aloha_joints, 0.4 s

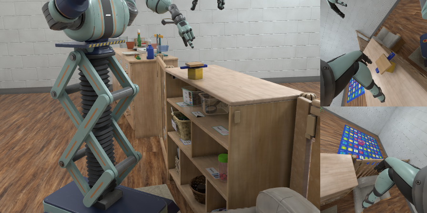R joints 115 11 -86 86 -103 91 -106, 567 47 1175, 0 0 -100, 100 0 0, 96, tips 15 -12 123, 21 106 124, 4 106 125, -13 107 122. L joints 50 132 -70 135 131 -26 -74, 298 466 985, 27 23 -94, -66 75 0, 72, tips 15 12 123, 15 -106 124, 6 -44 74, -10 -40 66. Torso joints 374. Camera 1054 -1187 1146, -48 83 -27, 87 49 -3
[0.873, 2.311, -1.222, 2.354, 2.289, -0.458, -1.290, 0.75, 0.015, 0.012, 0.123, 0.015, -0.106, 0.124, 0.006, -0.044, 0.074, -0.010, -0.040, 0.066, 2.000, 0.189, -1.500, 1.493, -1.798, 1.581, -1.847, 1.00, 0.015, -0.012, 0.123, 0.021, 0.106, 0.124, 0.004, 0.106, 0.125, -0.013, 0.107, 0.122, 0.374]

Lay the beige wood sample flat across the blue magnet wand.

[0.888, 2.316, -1.230, 2.351, 2.297, -0.471, -1.300, 0.75, 0.015, 0.012, 0.123, 0.015, -0.105, 0.124, 0.006, -0.044, 0.074, -0.010, -0.041, 0.065, 2.001, 0.189, -1.500, 1.494, -1.798, 1.581, -1.846, 1.00, 0.015, -0.012, 0.123, 0.021, 0.106, 0.124, 0.004, 0.106, 0.125, -0.013, 0.107, 0.122, 0.374]
